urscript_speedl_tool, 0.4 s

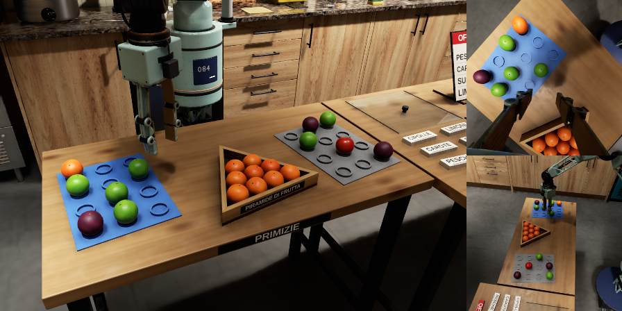R -173 455 802, 1 100 0, 50 -1 87, 67. Base. Camera 591, 1 53 85, 100 -2 0

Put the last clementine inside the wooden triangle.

speedl(in_tool([0.211, -0.118, 0.013, 0.01, 0.00, 0.48]), a=5)
rq_move(158)
set_base([0.000, 0.000, 0.000])
